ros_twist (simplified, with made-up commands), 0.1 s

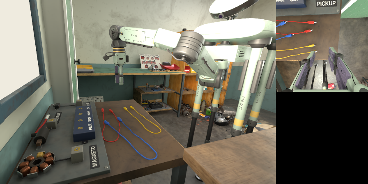R 678 -253 150, -5 2 -100, -25 -97 0, 40. Base. Camera 1020 451 310, -53 -80 -27, -84 54 5

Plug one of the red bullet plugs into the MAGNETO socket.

twist: {linear: {x: 0.130, y: 0.051, z: -0.058}, angular: {x: -0.01, y: 0.03, z: 1.63}}
gripper: {position: 0.040}
cmd_vel: {linear: {x: 0.000, y: 0.000}, angular: {z: 0.00}}
